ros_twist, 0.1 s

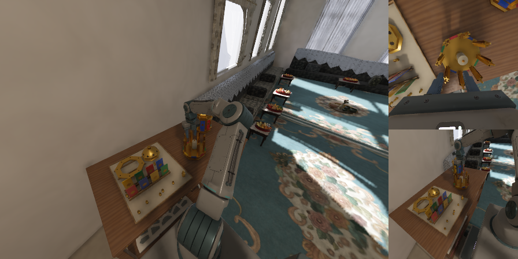R 510 -338 205, 0 -1 -100, -29 -96 1, 48. Base. Camera -13 121 796, 58 -54 -61, -68 -74 1

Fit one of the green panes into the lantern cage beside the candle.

twist: {linear: {x: -0.017, y: 0.124, z: -0.014}, angular: {x: 0.05, y: -0.06, z: -0.71}}
gripper: {position: 0.048}
cmd_vel: {linear: {x: 0.000, y: 0.000}, angular: {z: 0.00}}
